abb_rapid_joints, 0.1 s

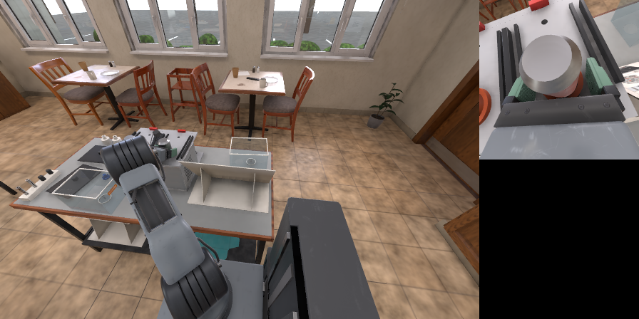R joints 46 47 85 -90 46 -58, 396 -544 963, -16 -87 -47, -98 18 0, 82. Torso joints 495. Base. Head -83 43. Camera -50 84 1529, 9 -73 -68, -99 -12 0
MoveAbsJ [46.1,46.7,85.1,-89.7,45.9,-57.6], vmax, fine, tool0;
g_MoveTo 82.2;
Set_torso [495.4];
Set_base [0.0,0.0,0.0];
Set_head [-83.1,43.0];

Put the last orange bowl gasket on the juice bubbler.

MoveAbsJ [46.1,45.9,85.1,-89.0,45.9,-58.6], vmax, fine, tool0;
